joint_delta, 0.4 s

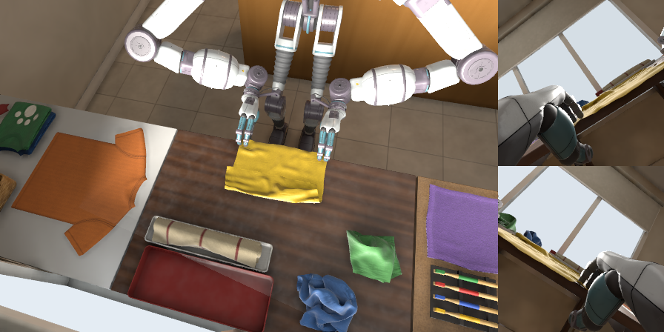R joints 79 49 -119 131 -51 -98 110, 503 -125 767, 72 -1 -70, 70 1 72, 61, tips 21 18 154, 30 99 155, 5 99 154. L joints 42 58 -78 132 -61 -77 101, 499 170 767, 72 1 -69, -69 0 -72, 61, tips 21 -18 153, 30 -99 155, 6 -99 155. Torso joints 435. Base. Camera 1101 118 1812, -42 -17 -89, -26 96 -7

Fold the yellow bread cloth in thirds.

R483500508488474500504496t500499499i500499500m500496500 L495497497489474498515497t500501500i500502500m499504500 B500500500
